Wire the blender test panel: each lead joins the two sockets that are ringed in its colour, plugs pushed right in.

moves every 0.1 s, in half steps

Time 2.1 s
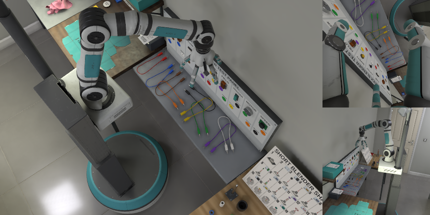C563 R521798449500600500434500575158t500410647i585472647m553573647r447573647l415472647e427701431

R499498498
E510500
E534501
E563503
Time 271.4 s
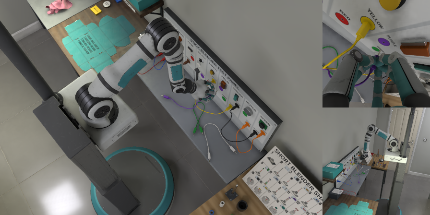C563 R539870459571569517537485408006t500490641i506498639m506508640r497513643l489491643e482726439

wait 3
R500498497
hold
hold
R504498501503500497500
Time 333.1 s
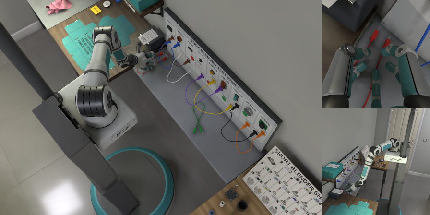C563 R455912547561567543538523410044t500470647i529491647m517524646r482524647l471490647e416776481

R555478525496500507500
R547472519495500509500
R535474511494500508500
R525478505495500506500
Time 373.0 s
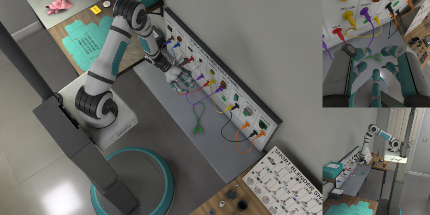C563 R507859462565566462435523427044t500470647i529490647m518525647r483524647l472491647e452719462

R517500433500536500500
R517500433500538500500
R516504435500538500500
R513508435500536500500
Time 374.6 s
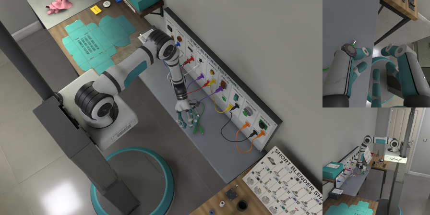C563 R508903428521566428403522493044t500470647i529490647m518525647r483524647l472491647e477761456

R536538504513500503500
R549516507517498504500
R556502508517498504500
R555496507517500504500
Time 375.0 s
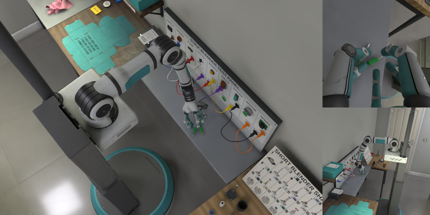C563 R517907430519574435402520494044t500470647i529490647m518525647r483524647l472491647e482763451

R546494507516500503500
R535494506513500503500
R521496502
R510498501503500500500
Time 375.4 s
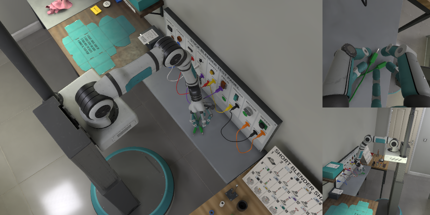C563 R525906432517579442402519496044t500470647i529490647m518525647r483524647l472491647e485761447

hold
R497498497
hold
R498506496502498501500
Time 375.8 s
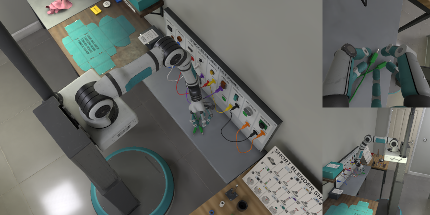C563 R525906432517580442402519496044t500470647i529490647m518525647r483524647l472491647e486761447

R498520496506498502500
R498530493509498502500
R496534492509498502500
R497530495
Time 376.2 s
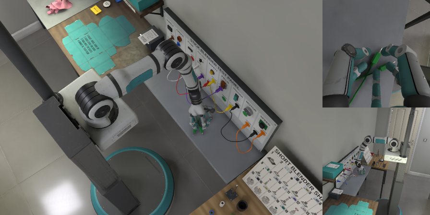C563 R525913431517583446402517496044t500470647i529490647m518525647r483524647l472491647e487764445

R497522497
R497514497
R492506494
R491502489
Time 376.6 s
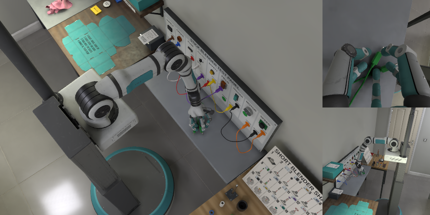C563 R524916430517583447402517496043t500470647i529490647m518525647r484523646l472491647e487767445

R490500487r498502501
R494500485497498500500
R503500484494500498500
R506500487494500498500
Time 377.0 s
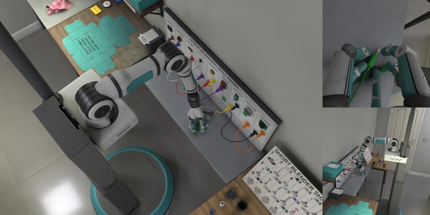C563 R523916428517581445402518495043t500470647i529490647m518525647r484523646l472491647e487767444

R508500491494500498500r497503501
hold
hold
R501502496r496502502
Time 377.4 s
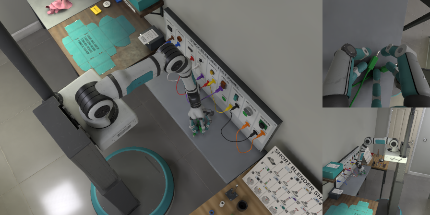C563 R524916427518580443402518495043t500470647i529490647m518525647r484524646l472491647e487768444

hold
hold
Rr495502502l499500500
Rt500504500i496502500m498497500r500498501l503501500
R501506496t500507500i493503500m496494500r502495501l507502500
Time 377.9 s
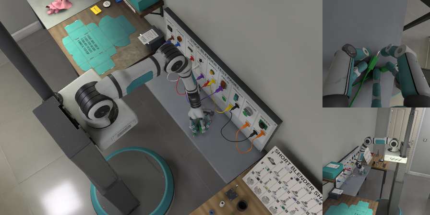C563 R524916427518580443402518495040t500472647i527491647m517523647r485523646l473491647e487768444

R501508496t500510500i490503500m494492500r504492500l510503500
Rt500506500i494502500m497496500r501496501l504502500
Rt500505500i494502500m496495500r501496501l505502500
Rt500504498i494502497m497495497r501496498l505503497
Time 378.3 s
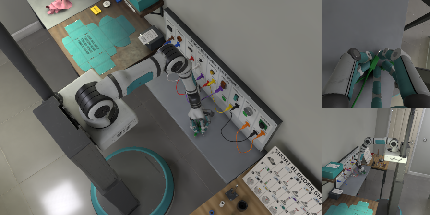C563 R524917427518580443402518495026t500480647i520494647m513518647r489517646l480493647e487769444

Rt500512494i484505491m490486491r508486492l516506491
Rt500501500i499500500m499499500r499498500l502502500
Rt500497502
Rt500496502i505499503m503504503r495499502l498504501
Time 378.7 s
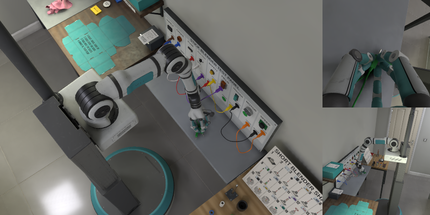C563 R524917427518580443402518495019t500483646i515495646m510513646r492516646l483492647e487770444

Rt500498501i503499501m502502501r496498501l499504500
Rm501501501r496498501
Rr496497501
Rl501504499
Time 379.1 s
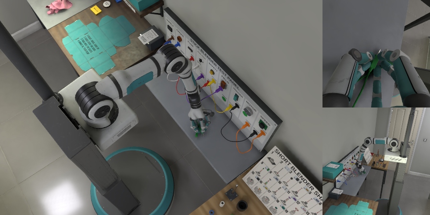C563 R524917427518580443402518495020t500482647i517494646m511514646r491516647l481493647e487770444

Rt500496500i504499500m502503500r493500500l497503499
Rt500493500i507498500m504506500r490503500l493502499
Rt500491500i509497501m506509500r487507500l490501499
Rm506508500r487507500l490501499
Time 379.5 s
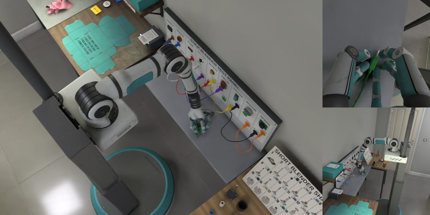C563 R524916427518580443402518495030t500476646i522493646m514518646r488518645l478493646e487770444

Rm505507500r488507501l491500500
Rm503505501r489507502l492500501
Rr489507503l493499502
R497502500r489507504l493499503
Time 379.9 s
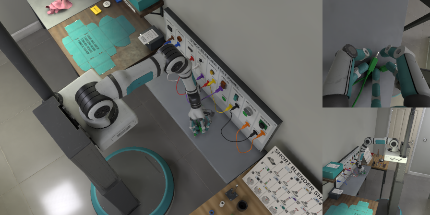C563 R525916427518580443402518495040t500472647i526491647m518524646r484520644l474493644e487769444

R497500500r490507504l493498503
Rm499501501r490508505l494498504
Rm499499500
Rm498498500r491508505l495498503
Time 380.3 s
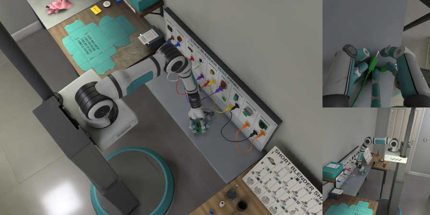C563 R524916427518580443402518495041t500472647i526491647m518525647r483522645l473493646e487769444

hold
Rl495497502
hold
Rt500503500i496502500m498497500r499501502l502500501
R498508496t500505500i494502500m497495500r503497501l506502500
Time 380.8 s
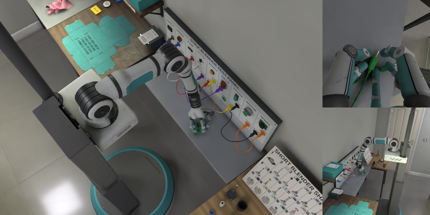C563 R524916427518580443402518495037t500474647i525492647m516522647r484521646l474491647e487769444

Rr504496501l507502500
Rt500505500i494502499m497495500l505502500
Rt500505500m497495500l502501500
Rt500502499i495501498m497496498r501497499l504502498
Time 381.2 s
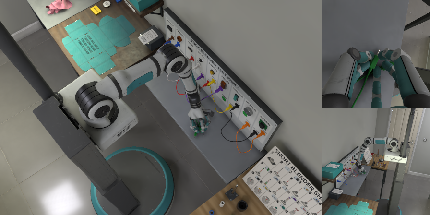C563 R524916427518580443402518495026t500479647i519494647m513517647r489517646l480492647e487769444

Rt500510495i484505492m490487492r508487493l516506492
Rt500518490i474508483m484479483r515477484l527510483
Rt500522486i470510477m482475478r517472477l532513476
Rt500515490i480507484m487483484r512476481l524514481
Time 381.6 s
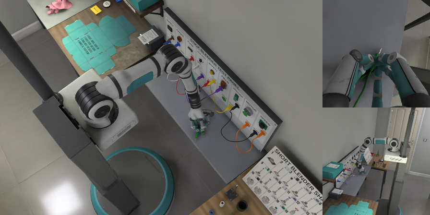C563 R524917427518580443402518495007t500489642i506497640m506508641r496513643l489491643e487770444

Rt500509494i487505491m491488490r508482487l518512487
Rt500504498i494503497m496494496r503488493l511509493
Rt500502499i497502498m497496497r502490495l508508494
Rt500502499i497502498m497496498r502490495l508508495
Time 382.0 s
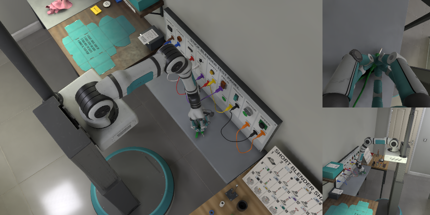C563 R524917427518580443402518495009t500488643i506497641m506508642r496514644l488491644e487770444

Rt500502499i497502498m498497498r501490496l507508495
Ri498502499m498497499r501491496l506507496
Rt500501500i500501500m499499499r501493497l505505497
Rt500494501i508498502m504505501r496500499l497502499
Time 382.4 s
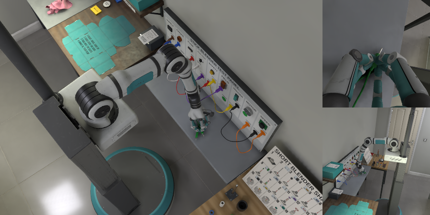C563 R524917427518580443402518495011t500486644i508497642m507509643r495515645l487491645e487770444

Rt500486503i517495504m509512504r490508502l488499502
Rt500485503i520494504m510514504r489510502l485499502
Rt500489502r488509502l485499502
R498498499m505508501r489508502l491500501
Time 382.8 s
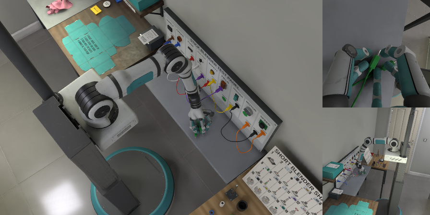C563 R524916427518580443402518495038t500471647i527491646m516522646r487521645l476490645e487769444

Rm503505501r489507503l492500502
Rm502504501r490507503l493501502
Rr490506503l493501502
R498500499r490507503l492501502
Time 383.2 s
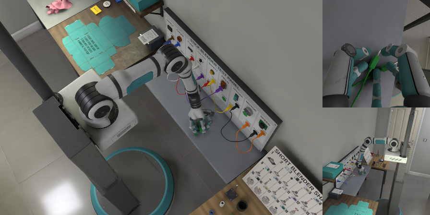C563 R524916427518580443402518495043t500470647i529490646m518525647r485523645l474491646e487769444

Rr489506504l492500502
R498500499
R498496499m499499500r490506504l493500502
R497492500r490506503
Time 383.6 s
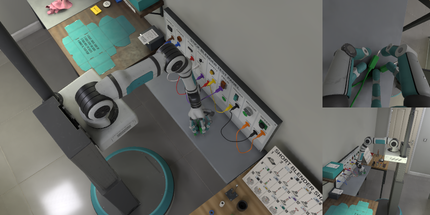C563 R524915427518580443402518495046t500470647i529490646m518525647r481525647l469491647e487768444

R499488502
R499480504l501500500
R499472510r497502501l504500499
R500468516r503498500l505500499
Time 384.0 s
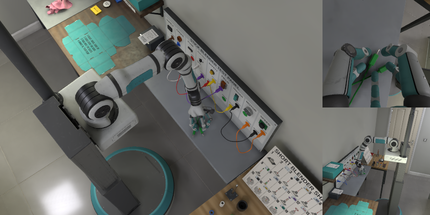C563 R525910429518580443402518495050t500470647i529490646m518525647r474529649l468491647e487764445

R500472516r507496498
R501478514r507495498
R499484510
hold
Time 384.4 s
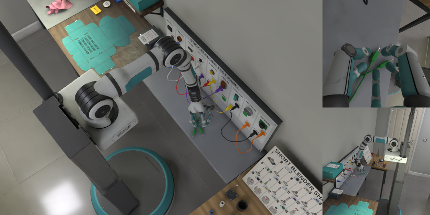C563 R525906432518580443402518495045t500470647i529490646m518525647r481525647l471491647e486761446

hold
Rr501500500
hold
R501506493
R502516486504500501500
R500524482507498501500
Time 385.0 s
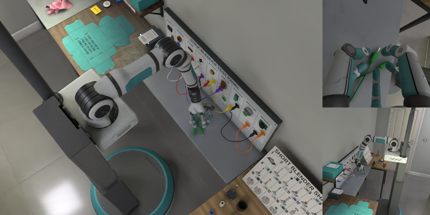C563 R525908431518581444402518495044t500470647i529490646m518524647r482524647l471491647e486761446

R501530480507498501500
R500528484504498501500
R499522492
R498516496
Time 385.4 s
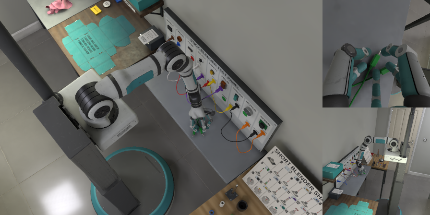C563 R525914428518583447402517494044t500470647i529490646m518524647r482524647l471491647e488765443

R497510497
R495504496
R492502494
R493500489497500500500
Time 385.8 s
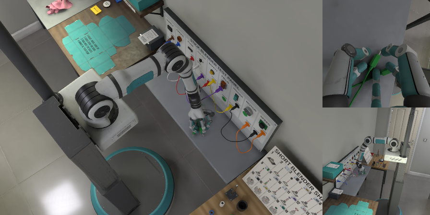C563 R524916427518583447402518494043t500470647i529490646m518524647r483524646l472491646e488767443

R499500489494500498500
R503500490494500498500
R505500494496500499500r499501500
R505500494496500499500l499499501
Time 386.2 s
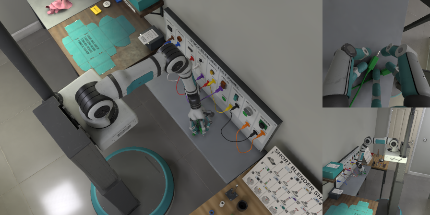C563 R524916426519581444402518494043t500470647i529490646m518524647r483524646l472491646e488768443

hold
Rr498501501
hold
Rl498499501
R500502497t500504500i497501500m498497500r501498500l503501500
R500506497t500507500i494502500m496494500r503495500l506502500
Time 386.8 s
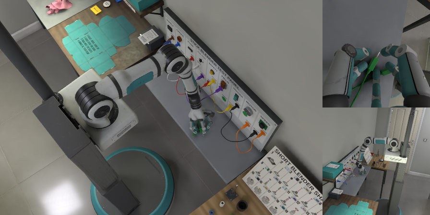C563 R525916425519580443402518493043t500471647i528490646m517524647r483524646l473491647e487769443

R501506496t500510500i491503500m494491500r505492500l509504500
R501504496t500505500m497495500r503495501l504502500
R501502496t500505500i495502500m496495500r501496501l504502500
Rt500501500i499501500m498498499r500499500l501501500
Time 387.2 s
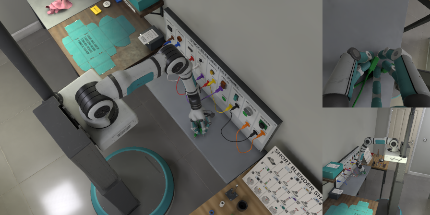C563 R525917425519580443402518493025t500480647i520493647m512516647r489518647l480493647e488770443

Rt500508496i491503495m493490494r505491495l510504495
R500500497t500516491i479507487m487482486r512481487l522508487
Rt500520488i474508482m484478482r515476482l527511481
Ri481506486m488484486
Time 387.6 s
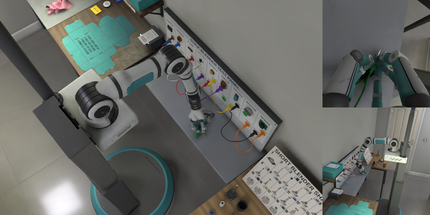C563 R525917425519580443402519493006t500490642i509497641m505507641r496513643l488491644e488770443

Rt500509495i487505492m491488491r508482488l518511487
Rt500507496i489504493m493490493r506484490l516511489
Rt500506497i490503494m494491494r505485491l515510490
Rt500505497i492503495m495492495r505487492l513510491
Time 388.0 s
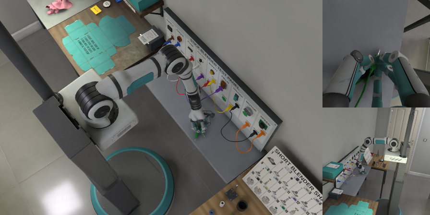C563 R525917425519580443402519493006t500490642i509497641m505507641r495514644l488491644e488770443

Rt500503499i494502497m496494497r503489494l511509493
R497494497t500509495i487505491m492488491r508482488l518511487
R494484495t500516489i478508483m486481482r513474479l527515478
R489472488t500517488i477508481m485480480r514474477l528515476
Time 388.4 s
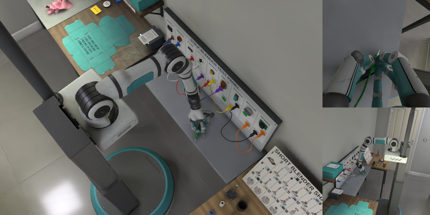C563 R524915424519580443402519493004t500491642i509497641m505507642r496513644l488491644e488768443

R481458482
R475444474498496499500r513474478
R476430469495490496500i478507482m486480481l527516477
R482420469491484495500
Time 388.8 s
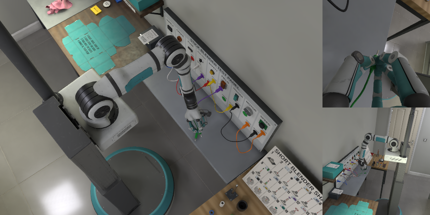C563 R520902419524578442403520488003t500492642i509497641m504507641r496513643l489491644e488755443

R492414472488478495500r513475479l526516478
R499410476485474493500m487481482
R504406480484470491500t500514490i478507483
R510406479485468493500
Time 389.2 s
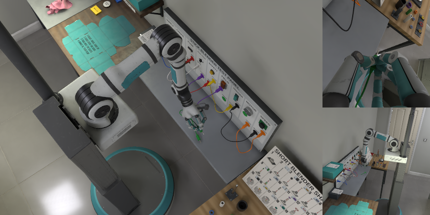C563 R521882415540571441409523466003t500492642i509497641m504506641r496513643l489491644e485739443

R515410476488468493500i479507483
R522414474491468495500r512476480
R529414472495466496500m487482483l525515479
R533416470497464497500
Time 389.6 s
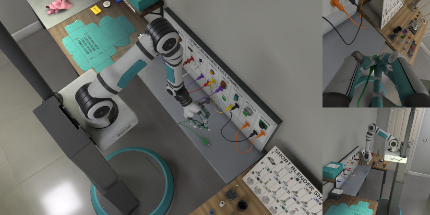C563 R526863410556566450421524443003t500492642i509497641m504506641r496513643l489491644e482723436

R534418469498464499500
R537418468498464499500
R539418470500464500500
R540420471500464500500t500513490
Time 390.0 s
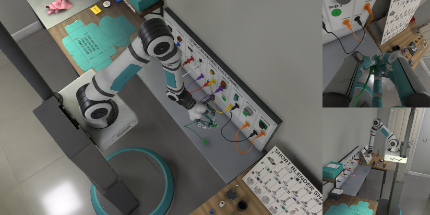C563 R535846404567566467440523424003t500492642i509497641m504506641r496513643l489491644e478706420

R539424475500464500500
R538430480501464498500
R540434484501462498500t500514490
R542440488500462500500i478507482m487481482r513475479l526516478
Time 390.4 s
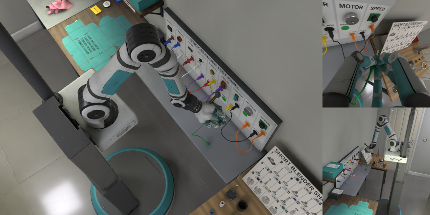C563 R544831400574566487463524410003t500492642i509497641m504506641r496513643l489491644e470693405

R540444492500464500500
R542446494501464498500
R542444494501464498500
R539448497500464500500
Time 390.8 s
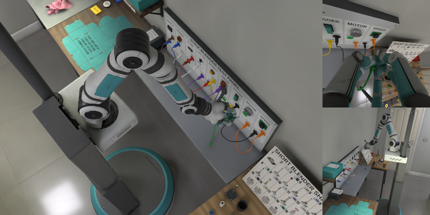C563 R553819400575566506488524404003t500492642i509497641m504506641r496513643l489491644e463687395

R535456498500464500500
R529468503500464500500i479507483
R524480512500464500500
R516494521500464500500
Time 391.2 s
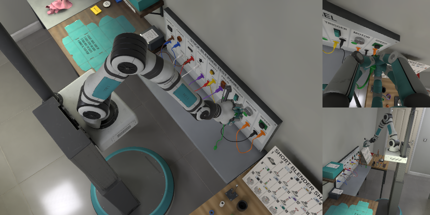C563 R559814401572566523510523403003t500492642i509497641m504506641r496513643l489491644e461686390

R505510531500464500500
R494522535500466500500
R482534537501472498500
R468544535501480498500r512476480
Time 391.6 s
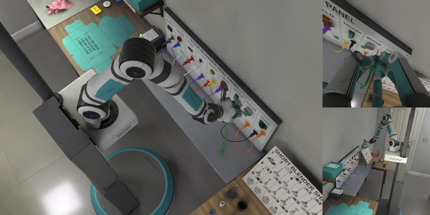C563 R558820410564565541534523409003t500492642i509497641m504506641r496513643l489491644e466690389

R452556533500488500500
R439564532500492500500
R433570533
R435574537
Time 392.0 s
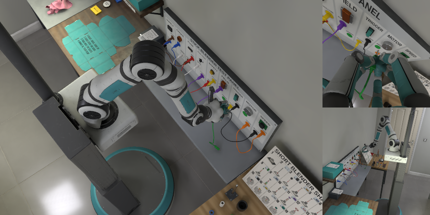C563 R545834417562565544539523411003t500492642i509497641m504506641r496513643l489491644e473695390

R438576539
R447574544499502502500
R463568553497502503500
R480564561495502506500
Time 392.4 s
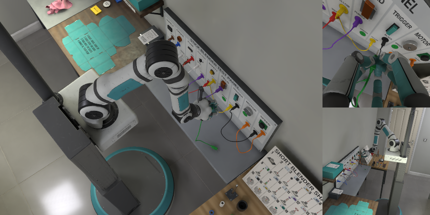C563 R536850428561567542537523410003t500492642i509497641m504506641r496513643l489491644e483706398

R497562568494504510500
R509564570494504510500
R515568563494504508500
R516576550495504506500
